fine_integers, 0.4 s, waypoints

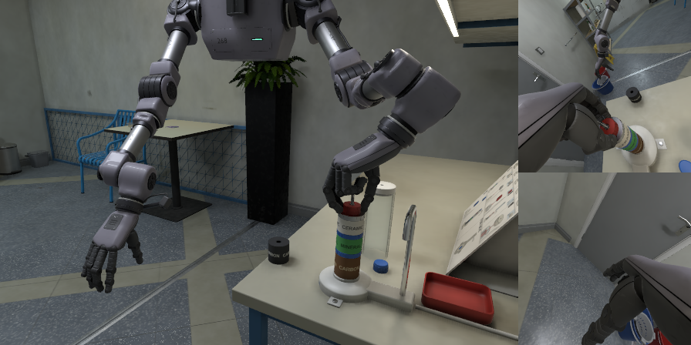R 618 -82 786, 0 0 -100, 100 0 0, 96, tips 15 -12 123, 26 105 124, 5 106 125, -16 106 122, -40 102 103. L 553 409 997, 0 -1 -100, -21 98 -1, 28, tips 15 -24 125, 22 -65 126, 5 -68 127, -11 -40 66, -27 -38 60. Base. Camera 1162 443 1226, -91 -32 -28, -33 94 0
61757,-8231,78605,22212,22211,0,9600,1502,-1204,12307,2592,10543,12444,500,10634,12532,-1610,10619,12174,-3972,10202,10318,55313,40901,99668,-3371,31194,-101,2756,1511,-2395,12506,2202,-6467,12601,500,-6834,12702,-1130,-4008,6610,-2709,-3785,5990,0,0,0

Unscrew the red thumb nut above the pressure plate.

61730,-8181,78555,22204,22213,1,9600,1499,-1201,12307,2591,10539,12445,500,10631,12533,-1610,10615,12175,-3972,10200,10320,55175,40954,99600,-3545,31230,-48,768,1849,-5854,11107,2119,-4979,11917,500,-5096,11838,-1134,-4013,6143,-2709,-3785,5690,15,-10,0
